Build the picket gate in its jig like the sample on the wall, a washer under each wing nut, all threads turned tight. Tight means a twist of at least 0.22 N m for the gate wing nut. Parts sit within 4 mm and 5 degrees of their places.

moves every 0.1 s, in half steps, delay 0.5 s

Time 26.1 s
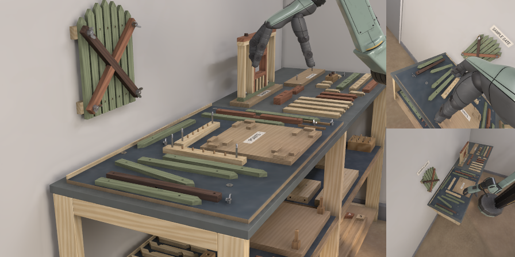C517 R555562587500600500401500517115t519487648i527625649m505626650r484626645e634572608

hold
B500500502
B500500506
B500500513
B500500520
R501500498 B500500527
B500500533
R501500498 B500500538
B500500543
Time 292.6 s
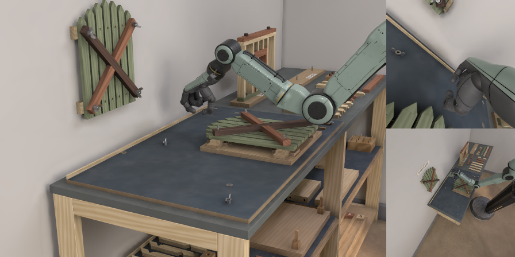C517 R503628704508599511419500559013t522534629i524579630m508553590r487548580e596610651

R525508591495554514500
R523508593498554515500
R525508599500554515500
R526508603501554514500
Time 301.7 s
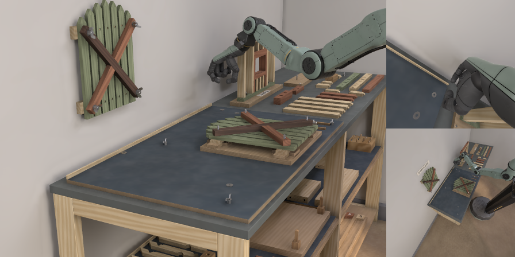C517 R527620775500600500414500550013t522534629i523579630m508552589r487548579e603585696

hold
R500500498
R497508495i500499500
R494516493
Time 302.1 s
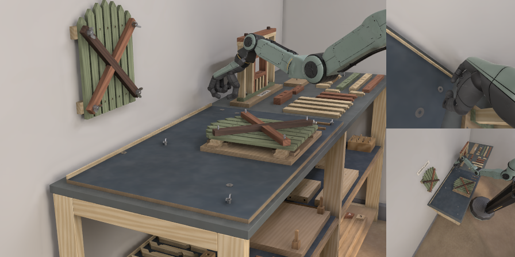C517 R527635775500600500413500548013t522534629i523579630m508552589r487548579e605588695

R493522489
R493524489
R496524491
R497522495
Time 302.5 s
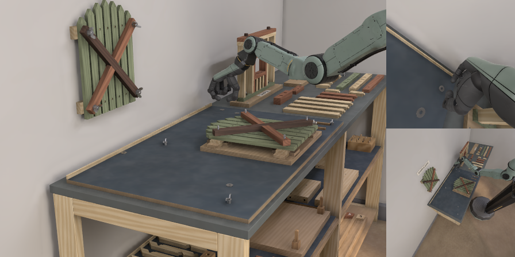C517 R527636775500600500413500549013t522534629i523579630m508552589r487548579e605588695

R498520499
R500514500
R500508500
hold
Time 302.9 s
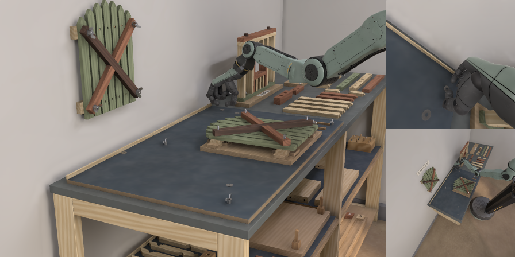C517 R526641773500600500413500549012t522534629i523578630m508552589r487548579e605590693

Ri500501501
hold
Rt500502500i500499501
Rt500505500i500496501
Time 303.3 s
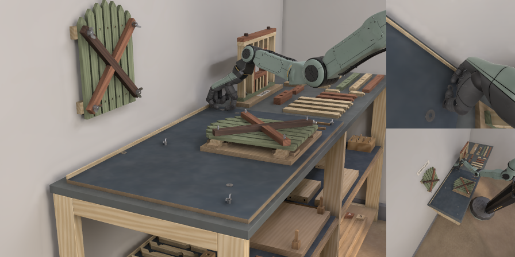C517 R525644773500600500413500549012t522534629i523578630m508552589r487548579e605591693

hold
Ri500495500
Rt500502500i501495500
Ri501495500
Rt500501500i501495500
Rt500502500i500496500
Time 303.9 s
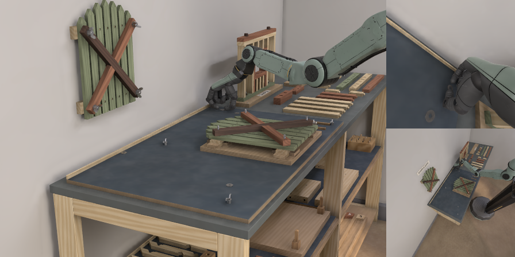C517 R525644773499600500413499549009t522537629i523577630m508552589r487548579e605591693

Rt500498500i499500500
Rt500501499i500498499m500500499r500500499
Rt501504497i501496498m500500496r500500497
Rt501508497i501493497r500500496
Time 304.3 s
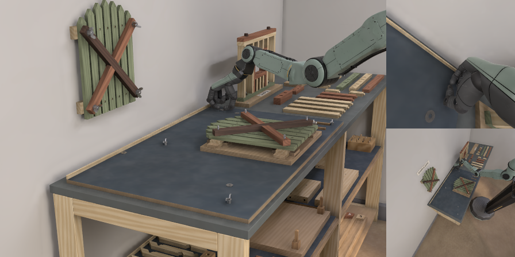C517 R525644773499600500413499549003t522539629i524572630m508552589r487548579e605590693

Rm500500496
Rm500500496r500500497
Rm500500496r500500497
Rm500500496r500500497
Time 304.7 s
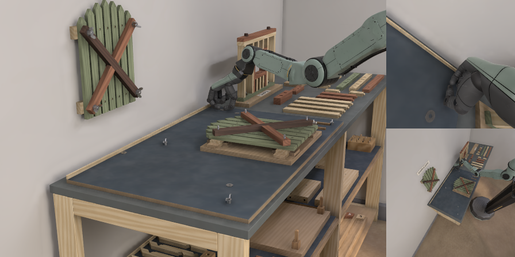C517 R525645773500600500413499549003t522539628i524571630m508552589r487548579e605590693

Rm500500496r500501497
R502502500m500500496r500501497
R502498500e500494500
R502488500i501492497m500501497r500501497e500484500
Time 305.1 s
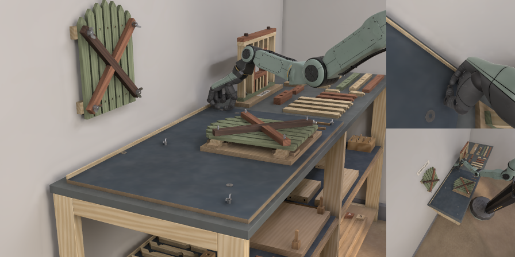C517 R525644773500600500413499549003t523540629i524571630m508553583r487548575e605590693

R500474500e500472500
R500462500t500505498i501495498r500501498e500462500
R500454500t500503498i501497498r500502499e500456500
R500446500m500500501r500501500e500454500
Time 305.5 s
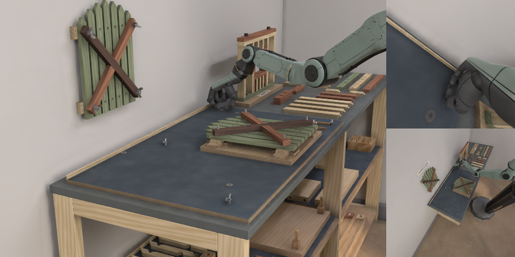C517 R525644773500600500413500549003t523540629i524571630m508553578r487549571e605591693

R500442500m500500502r500500501e499454502
R500450500i500497499e499456502
R500458500e500458500
R500460500e500458500
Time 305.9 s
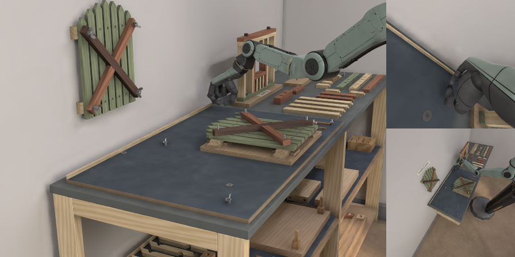C517 R525638773500600500413500549004t522539629i524570631m508554576r487550568e605585693

R500458500e500458500
R500460500e500458500
R500460500e500458500
R500458500e500458500
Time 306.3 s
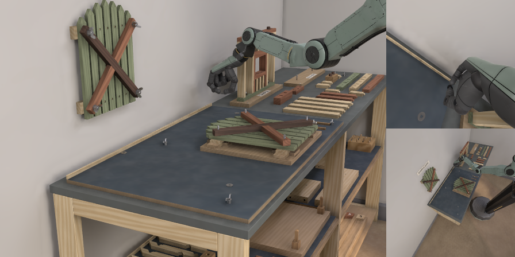C517 R525627773500600500413500549004t522539629i524570630m508554578r487551569e605575693

R500458498e500458500
R500460498e500458500
R500458500e500458500
R500460500e500458500
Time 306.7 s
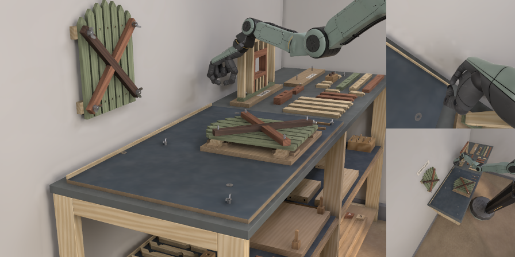C517 R525618773500600500413500549004t522539629i524570631m508554578r487551569e605566693

R500458500e500458500
R500460500e500458500
R500458500e500458500
R500462500e500458500
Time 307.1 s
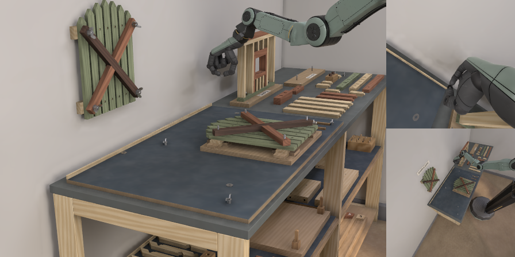C517 R525608773500600500413500549004t522539629i524570631m508554578r487551569e605557693

R500470500e500460500
R500482500e500472500
R500492500
hold
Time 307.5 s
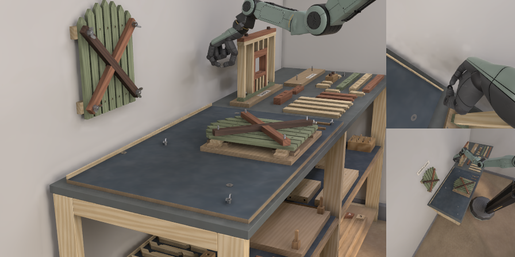C517 R525599773500600500413500549004t522539629i524570631m508554578r487551569e605547693

hold
hold
hold
R499500488
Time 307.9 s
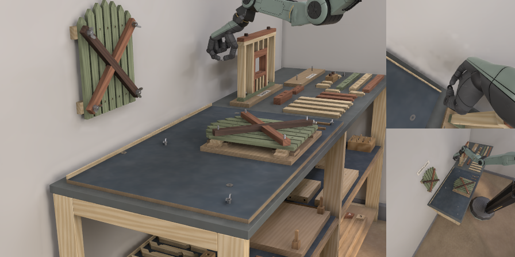C517 R525594773500600500413500549004t522539629i524570631m508554578r487551569e605539693

R498504474
R498512457
R496514443
R495516429i501496498r500500501
R494518417t500504499i501495498
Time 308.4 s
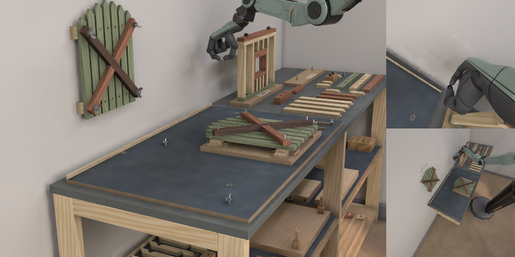C517 R525594773500600500413500549004t522539629i524570631m508554578r487551569e605539693

R492524403t500505498i501495497m500500499r500501499
R493528390t500506498i501494497m500500498
R491528383t500507497
R490528377t500508497i501493497r500500499
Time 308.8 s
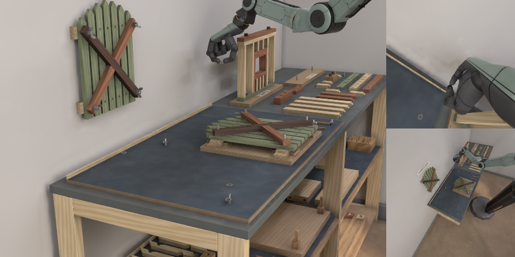C517 R525596764500600500413499549004t522539629i524570631m508554578r487551569e606547686

R490530377
R490530377t501509496
R490530377i502492496
R492530376
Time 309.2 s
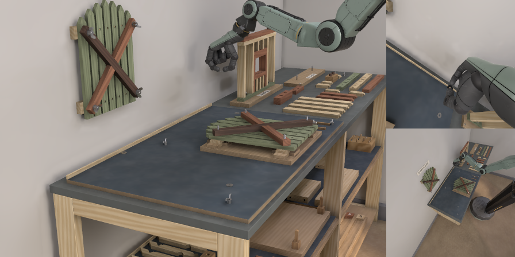C517 R523601743499600501413499549004t522539629i524570630m508554577r487551569e610559671

R492530376
R490528377
R491528381
R492528386
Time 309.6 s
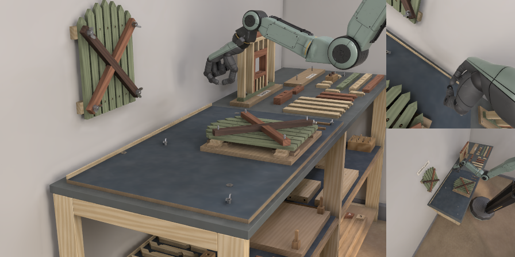C517 R521607716500600501413499549004t522539629i524570631m508554576r487551568e617569654

R493526399
R492522411
R494520425
R495520439
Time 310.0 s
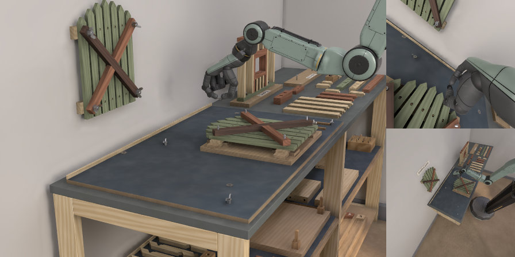C517 R519613689500600501413499549003t523539629i525570631m508554576r487551568e623575641

R498520459
R498518476
R500512490
hold
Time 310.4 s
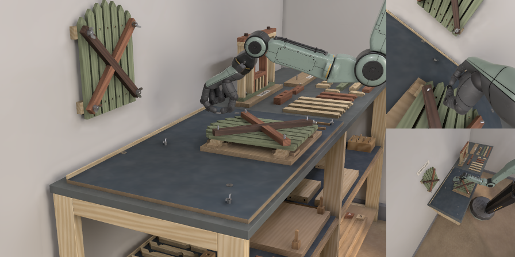C517 R517619666500600501413499549003t523539629i525570631m508554576r487551568e628577633

hold
hold
R498502500
R498506500
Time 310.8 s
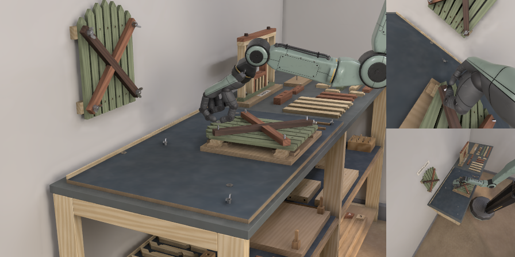C517 R516623657500600501413500549003t523539629i525570631m508554576r487551568e629577631

R498506500
R500504500
R500502500
R500502500
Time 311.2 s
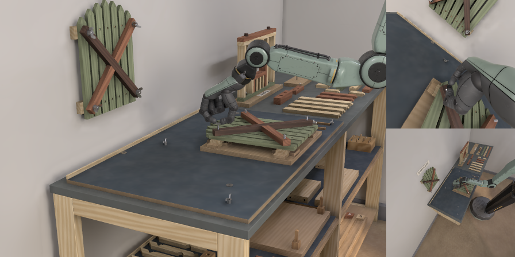C517 R516624656500600500413500549003t523539629i525570631m508554576r487551568e629577631

R500502498
hold
R502500500
R502500501
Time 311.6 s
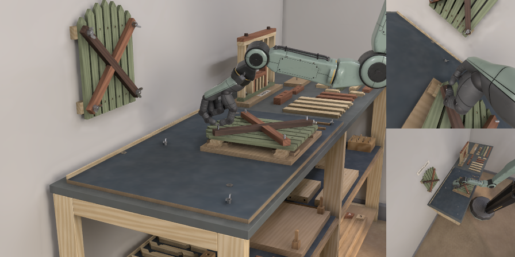C517 R516625656500600500413500549003t523539629i525570631m508554576r487551568e629577631

R501502504
R499502502
R498502500
R500504498
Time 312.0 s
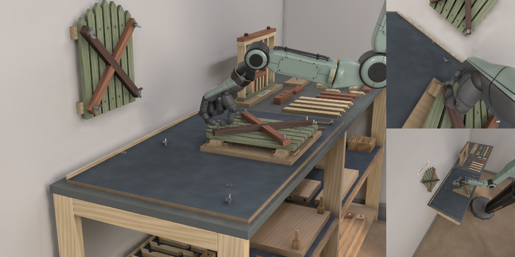C517 R516625656500600500413500549003t523539629i525570631m508554576r487551568e629577631

hold
hold
hold
R500504500
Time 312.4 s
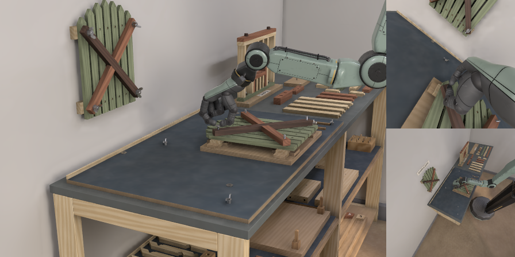C517 R516626656500600500413500549003t523539629i525570631m508554576r487551568e629577631

R500508500
R500510500
R500510500
hold
hold
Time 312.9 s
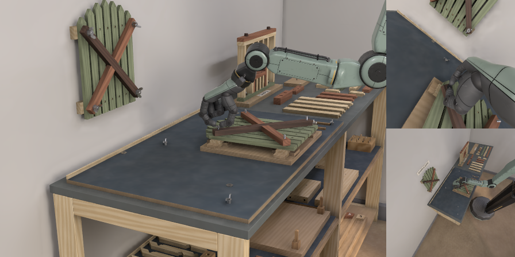C517 R516626656500600500413500549003t523539629i525570631m508554576r487551568e629577631

R500500500
hold
Rt500506497i500494497
Rt500502499i500498499
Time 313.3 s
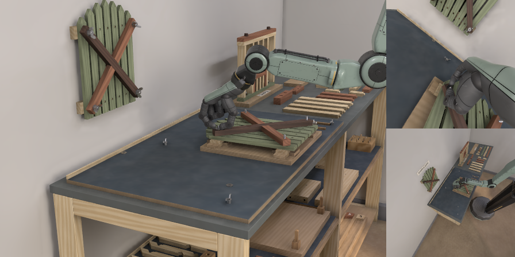C517 R516628656500600500413500549003t523539629i525570631m508554576r487551568e629577631

Rt500499500i500501500
hold
Rt500499500i500502500
Rt500497500i500504500m500499504r500499503
Rt500494500i499507500m500499508r500498507
